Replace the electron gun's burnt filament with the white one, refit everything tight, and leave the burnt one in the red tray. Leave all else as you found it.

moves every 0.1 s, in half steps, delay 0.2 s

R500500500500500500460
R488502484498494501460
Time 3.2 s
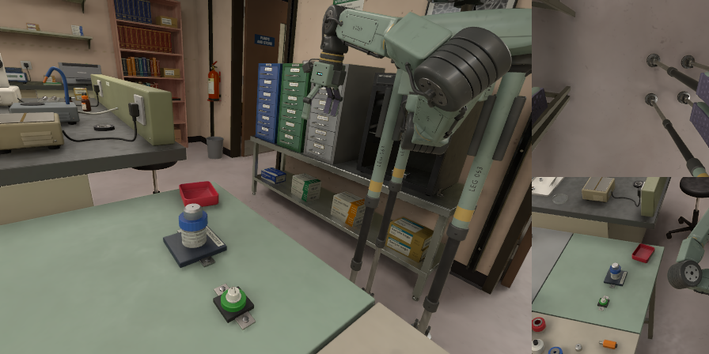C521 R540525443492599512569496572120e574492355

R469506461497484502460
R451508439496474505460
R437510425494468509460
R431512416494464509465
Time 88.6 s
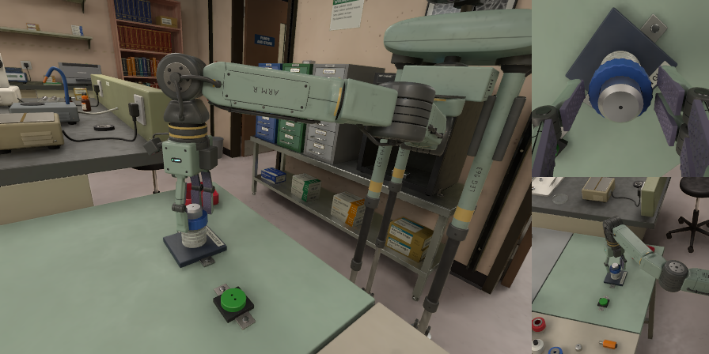C521 R468562355501600500503500600064e557510360

R500498500500382500500
R500500500500380500500
R500502500500382500500
R501500502500378500500
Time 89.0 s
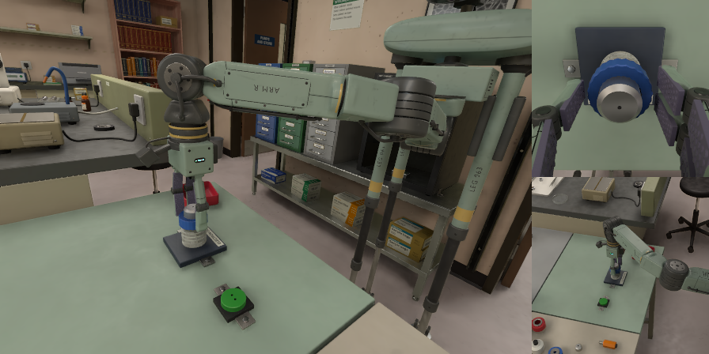C521 R468562355500600500425500566064e558508360

R500498500500378500500
R498498501500380500500
R500500500500378500500
R500502500500378500500
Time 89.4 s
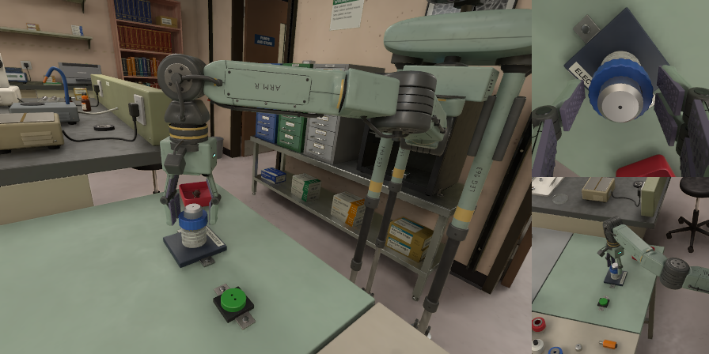C521 R468562355500600500401500483064e558506361

R500500500500382500500
R500500500500388500460
R500500500500428500460
R500500500500470500460
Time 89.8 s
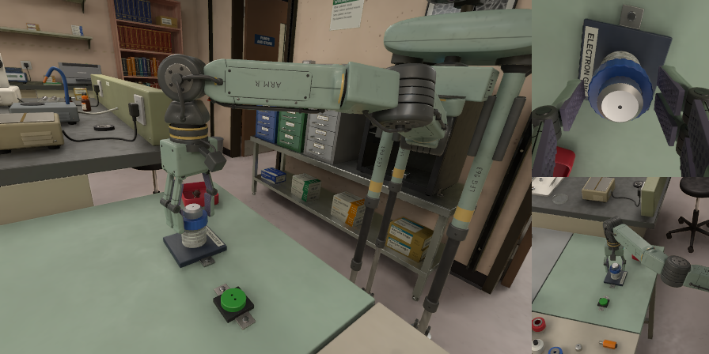C521 R468562355500600500450500413064e558503361

R500500500500496500460
R500500500500508500460
R500500500500550500490
R500500500500596500490
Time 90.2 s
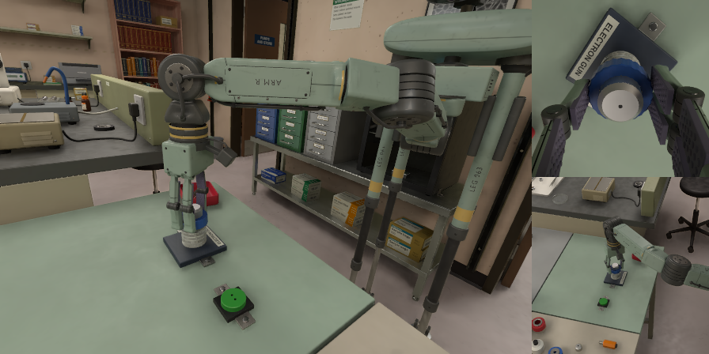C521 R468562355500600500471500404052e558503362

R500500500500616500490
R500500500500622500500
R500500500500622500500
R500500500500620500500
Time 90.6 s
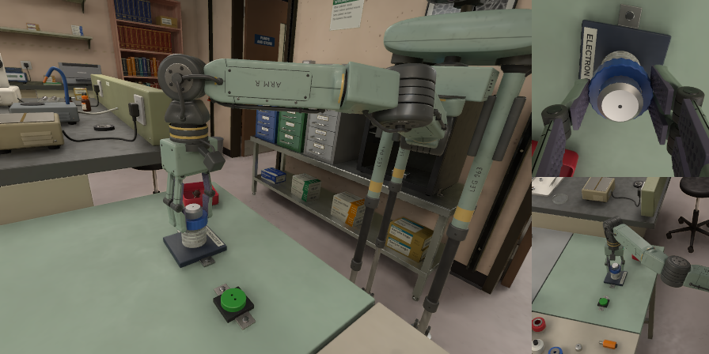C521 R468562355500600500417500444052e558505361

R500500500500620500500
R500500500500620500500
R500500500500622500500
R500500500500622500500
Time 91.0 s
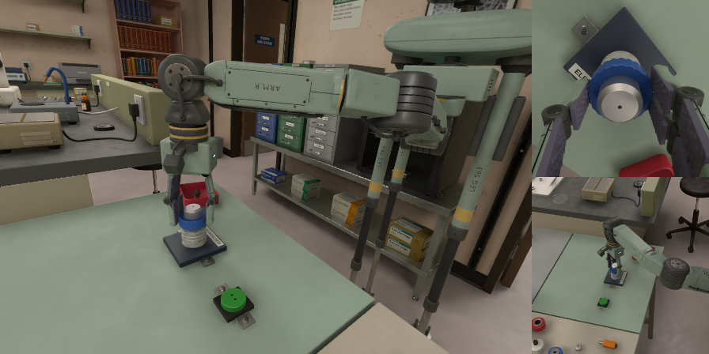C521 R468562355500600500402500519052e558507360

R500500500500624500500
R500500500500622500500
R500500500500620500500
R498500501500622500500
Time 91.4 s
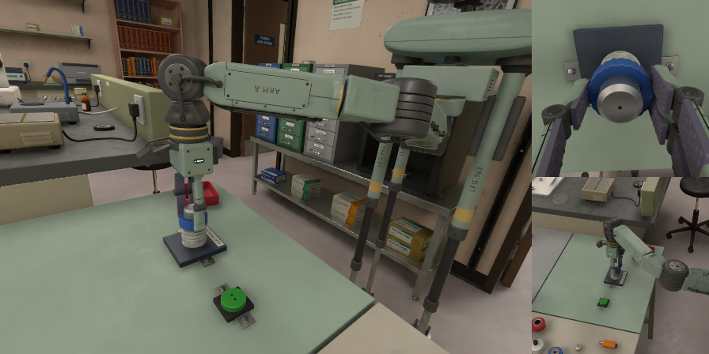C521 R468562355500600500464500593052e558509359

R498500501500620500500
R498500501500622500500
R498500501500622500500
R498500501500622500500
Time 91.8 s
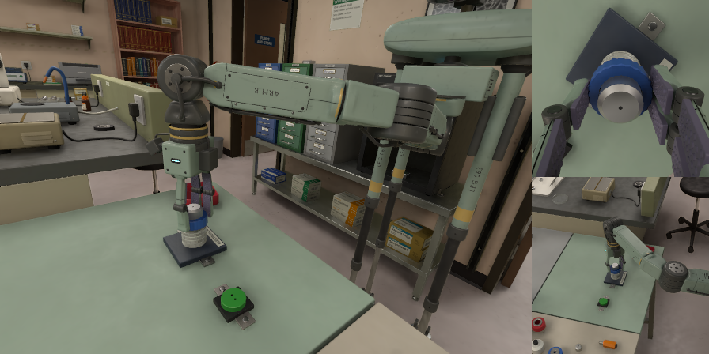C521 R468562355500600500550500587052e558511359

R498500501500620500500
R498500501500622500500
R498500501500624500500
R500500500500620500500
